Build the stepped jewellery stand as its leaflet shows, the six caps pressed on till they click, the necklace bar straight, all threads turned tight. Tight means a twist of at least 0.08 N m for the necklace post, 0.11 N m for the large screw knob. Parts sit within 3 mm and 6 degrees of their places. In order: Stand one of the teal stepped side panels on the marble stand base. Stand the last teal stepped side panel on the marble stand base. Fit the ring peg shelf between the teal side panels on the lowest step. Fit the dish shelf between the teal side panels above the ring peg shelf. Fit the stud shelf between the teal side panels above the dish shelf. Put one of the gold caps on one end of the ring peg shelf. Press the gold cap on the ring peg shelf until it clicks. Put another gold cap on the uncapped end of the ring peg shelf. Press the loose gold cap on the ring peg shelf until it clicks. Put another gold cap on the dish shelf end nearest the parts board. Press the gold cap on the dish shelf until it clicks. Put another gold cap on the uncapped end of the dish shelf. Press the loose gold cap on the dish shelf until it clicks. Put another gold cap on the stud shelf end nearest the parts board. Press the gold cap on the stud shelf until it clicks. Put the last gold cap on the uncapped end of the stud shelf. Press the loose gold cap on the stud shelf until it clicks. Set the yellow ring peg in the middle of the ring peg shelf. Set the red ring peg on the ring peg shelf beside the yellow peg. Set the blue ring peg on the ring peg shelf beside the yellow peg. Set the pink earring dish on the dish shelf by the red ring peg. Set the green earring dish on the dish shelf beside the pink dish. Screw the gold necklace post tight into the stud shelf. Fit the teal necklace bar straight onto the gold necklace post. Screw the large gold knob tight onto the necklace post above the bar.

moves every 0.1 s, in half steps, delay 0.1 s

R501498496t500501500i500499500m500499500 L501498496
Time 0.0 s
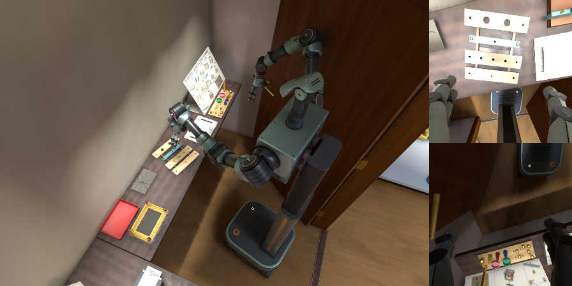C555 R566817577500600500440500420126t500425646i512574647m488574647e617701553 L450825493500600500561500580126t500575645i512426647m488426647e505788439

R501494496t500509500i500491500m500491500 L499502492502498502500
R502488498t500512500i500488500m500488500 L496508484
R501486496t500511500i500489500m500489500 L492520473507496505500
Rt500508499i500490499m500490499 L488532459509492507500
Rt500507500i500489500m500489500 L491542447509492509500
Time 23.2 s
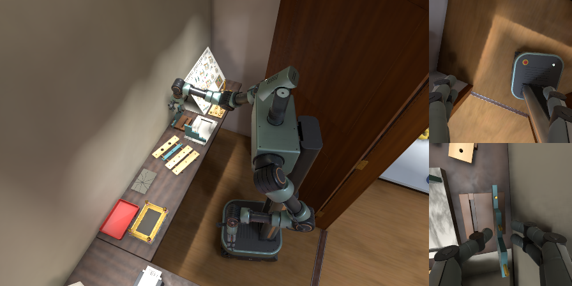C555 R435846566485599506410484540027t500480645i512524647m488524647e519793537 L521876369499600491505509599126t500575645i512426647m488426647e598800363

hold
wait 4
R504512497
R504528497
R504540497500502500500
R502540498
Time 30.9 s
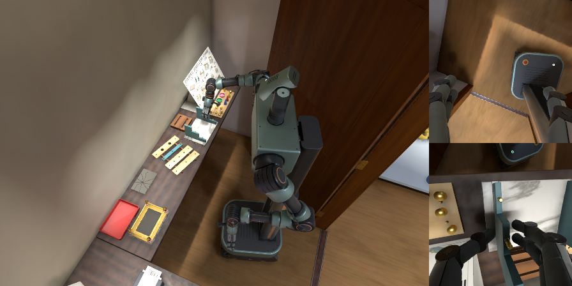C555 R485857567488598481461478411025t500483644i512525648m488525649e567776566 L521876369499600491505509599126t500575645i512426647m488426647e598801363

Rt500501501m500499499
Rm500499499
hold
hold
hold
R502484498t500488500i500504499m500504499
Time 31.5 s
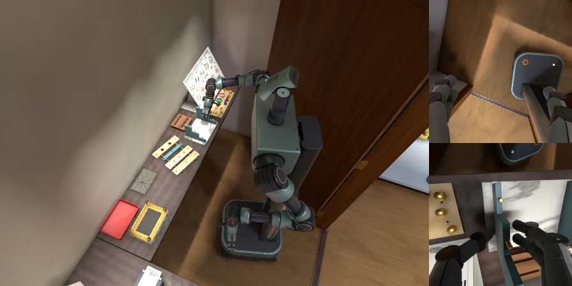C555 R485857567488598481461478411028t500481645i512526647m488526647e567776566 L521876369499600491505509599126t500575645i512426647m488426647e598801363

R501470496499500496500t500484500i500509499m500509499
R502458488501504490500m500508500
R503454475500512486500
R506462455500522486500i500502500
R511476432500532486500
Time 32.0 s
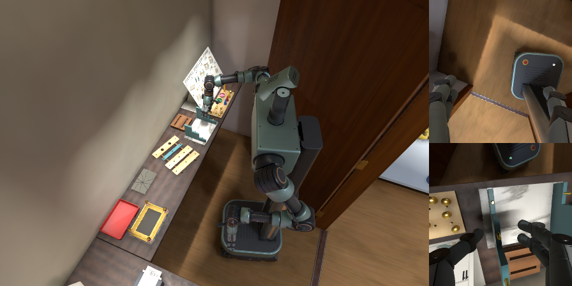C555 R486848564494598482454481413052t500465645i512534646m488534647e566772569 L521876369499600491505509599126t500575645i512426647m488426647e598801363

R516492411502544488500
R517504399503552492500
R518510393503556494500
R518512395503554495500
R516512393503556495500
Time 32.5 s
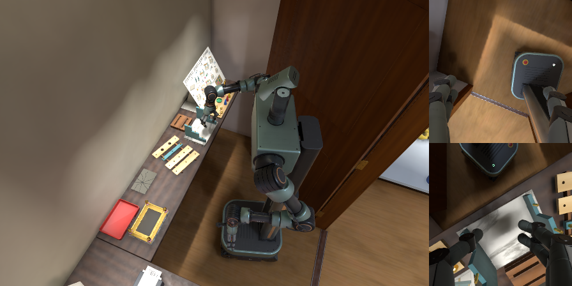C555 R490849539496599486421488440052t500465645i512534646m488534647e569781563 L521876369499600491505509599126t500575645i512426647m488426647e598801363

R510512394503556494500
R491510404501554494500
R471510417501554494500
R444510431501554492500
R423512438499552490500
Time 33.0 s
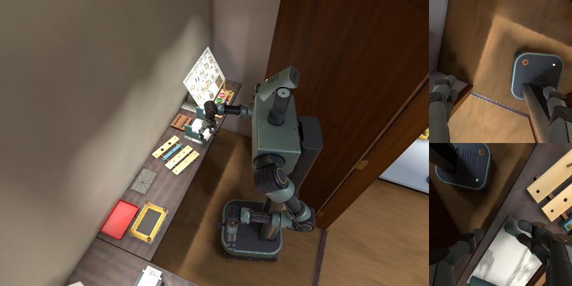C555 R487852515495599490401494486052t500465645i512534646m488534647e569809532 L521876369499600491505509599126t500575645i512426647m488426647e598801363

R410512444499550490500
R408510450499548490500
R405508452501550490500
R407510454501550492500
R407510454501548494500
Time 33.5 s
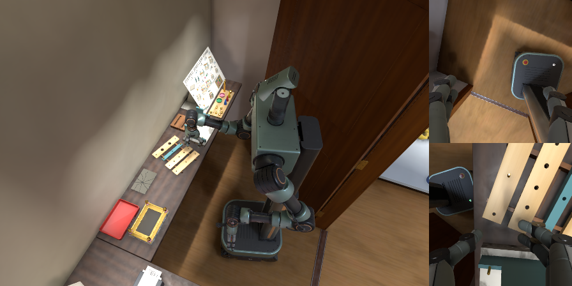C555 R463855501501600490406504533052t500465645i512534646m488534647e542815503 L521876369499600491505509599126t500575645i512426647m488426647e598801363

R411512456503546494500
R426514464508538497500
R446516471512530500500
R469514482513518504500
R489512491509508507500
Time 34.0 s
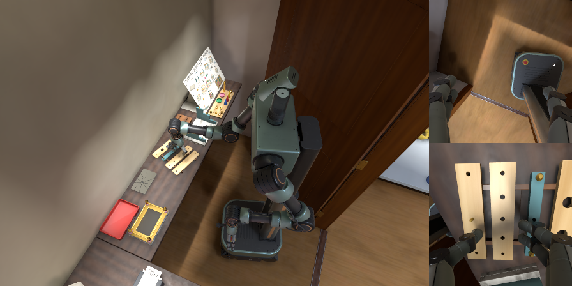C555 R443860491503600496423504564052t500465645i512534646m488534647e521808491 L520876369499600491505509599126t500575645i512426647m488426647e598800363

R500514498
R502518500502500502500
R500512502
hold
hold
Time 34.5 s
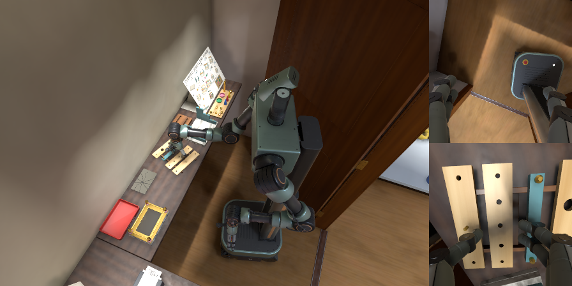C555 R442863491500600500424500565052t500465645i512534646m488534647e521807489 L521876369499600491505509599126t500575645i512426647m488426647e598800363

hold
hold
hold
R502500502
R502500502
hold
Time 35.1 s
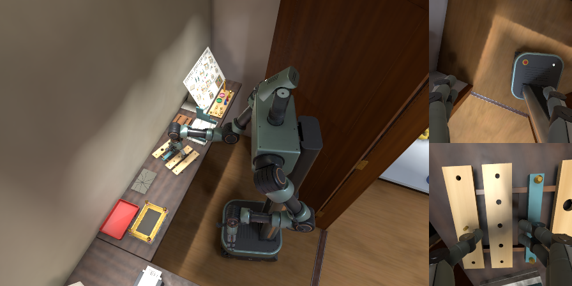C555 R442863491500600500424500565052t500465645i512534646m488534647e521807489 L521876369499600491505509599126t500575645i512426647m488426647e598800363

hold
R502510502500502500500t500502500i500499500m500498500
R502520502t500506499i500496500m500495499
R502526502t500502500i500498500m500498500
R500528502t500507499i500494499m500494499
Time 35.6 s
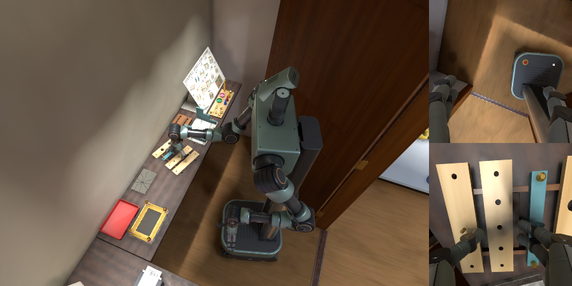C555 R442866491500600500425500566047t500468645i512533646m488532646e521807489 L521876369499600491505509599126t500575645i512426647m488426647e598800363

R500524502t500498500i500500501m500501500
R502518500500500502500i500501500
Rt500496501
R502502500i500501500m500502500
hold
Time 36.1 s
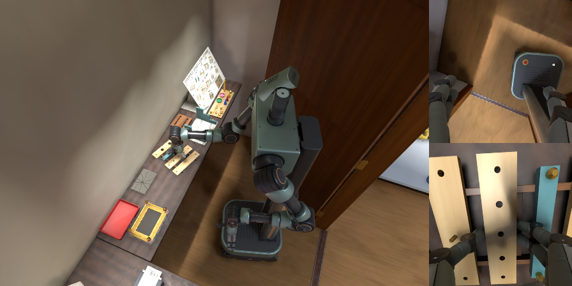C555 R442871491500600500425500566048t500466645i512532646m488532646e521807489 L521876369499600491505509599126t500575645i512426647m488426647e598800363

hold
Rt500501500
hold
Rt500505500i500495500m500495500
Rt500505500
Rt500505500i500495500
Rt500501500i500499500m500500501
Rt500510498i500493499m500494499
Rt500518495i500487497m500487497
R502496502t500523492i500483495m500483495
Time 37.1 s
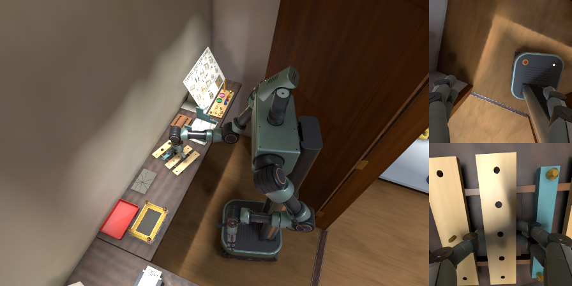C555 R441871491500600500425500566043t500470646i512530647m488530647e521807489 L521876369499600491505509599126t500575645i512426647m488426647e598800363

R502482502i500483495
R502464502498500498500t500522492i500481495m500482495
R504446499494500497500
R510432501490500497500
R522426501488500502500
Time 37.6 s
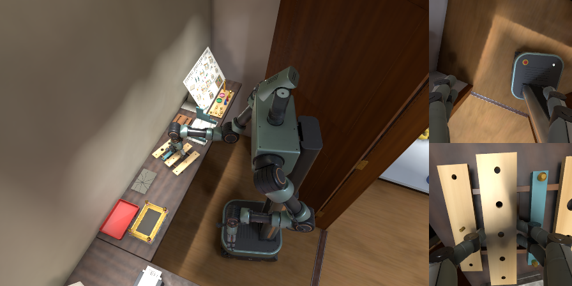C555 R442863491501600497425503566040t500472645i512529647m488529646e521807490 L521876369499600491505509599126t500575645i512426647m488426647e598800363

R539432503488498504500
R559452502489496508500
R575470504491496511500
R585486517493496511500
R585492533497492510500
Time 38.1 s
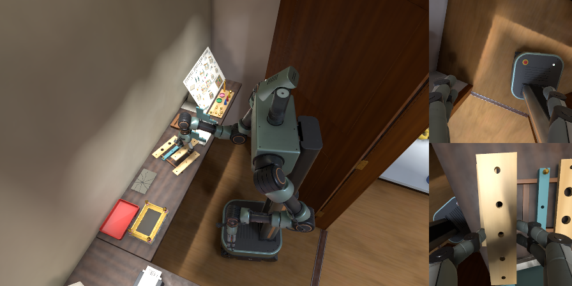C555 R456850492494599488423503564040t500472645i512529647m488529646e533813492 L521876369499600491505509599126t500575645i512426647m488426647e598800363

R580494556501490506500
R571492575504488501500
R556492589508486497500
R549492596509486495500
R543490597509486495500
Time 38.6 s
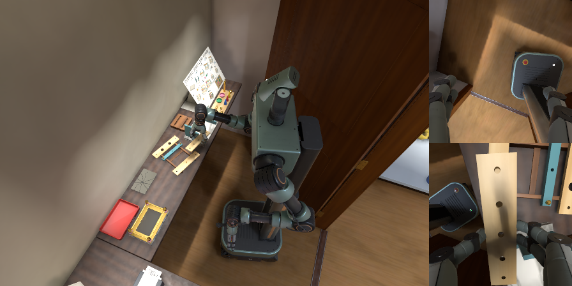C555 R473848507491599490417499556040t500472645i512529647m488529646e553816512 L521876369499600491505509599126t500575645i512426647m488426647e598801363

R543490595509486495500
R543494595509486493500
R540500589507486493500
R534508574507488495500
R526516555506492497500
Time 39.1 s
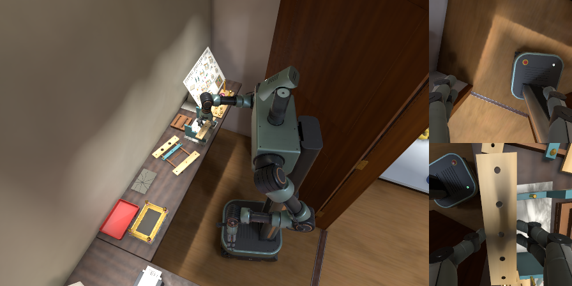C555 R485847535498600498410500544040t500472645i512529647m488529646e563801545 L521876369499600491505509599126t500575645i512426647m488426647e598801363

R516520532504496497500
R508520513
R502520502
R502518498
R502510498
